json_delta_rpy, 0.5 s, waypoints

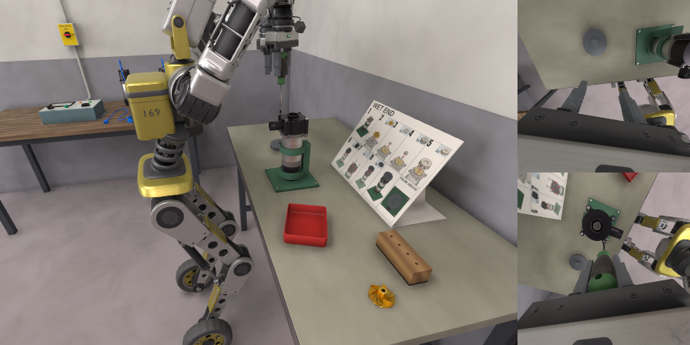R 356 -10 398, 0 -1 -100, -89 -46 0, 33. L 391 210 368, 0 -1 -100, -45 -89 0, 58. Base. Camera -27 -910 565, 27 83 -49, 95 -32 -2

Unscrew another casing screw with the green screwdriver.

{"right": {"position": {"x": 1.2, "y": 1.7, "z": -4.9}, "rotation": {"roll": 0.4, "pitch": 0.0, "yaw": 59.9}, "grip": 0.21}, "left": {"position": {"x": 0.1, "y": 0.0, "z": -0.1}}, "base": {"forward": -0.2, "left": 0.0, "turn_left": 0.0}}
